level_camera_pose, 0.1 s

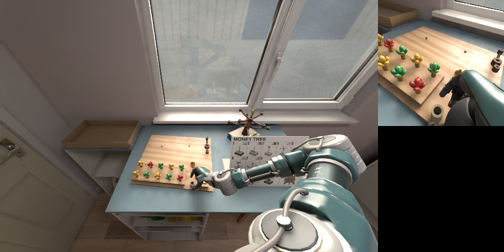R 19 650 320, -48 87 -9, -17 1 99, 31, tips 15 15 124, 15 79 125, 7 44 74, -10 40 66, -22 40 59. Base. Head -30 40. Camera 1617, 0 64 77, 100 0 0
R505663330452587491483501599031t500500500i500500500m500500500r500500500l500500500 B500500500 E500500

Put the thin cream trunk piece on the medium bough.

R505662330452587491484501599031t499499500
